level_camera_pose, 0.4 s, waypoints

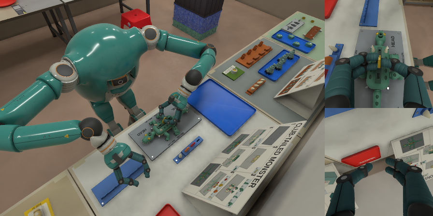R -58 645 196, 64 64 -42, 72 -31 62, 29, tips 0 -23 146, 12 23 146, -12 22 146. L 27 704 466, -52 69 -50, -68 2 73, 1, tips 0 10 129, 12 -8 130, -12 -8 130. Base. Camera 777, 2 79 61, 100 -3 0
R486661299564564458572469562029t500500500i500500500m500500500 L507676367448569450432502573001t500500500i500500500m500500500 B500500500

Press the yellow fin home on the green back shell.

L507677367448569450432502573000t500490493i500508496m500509495
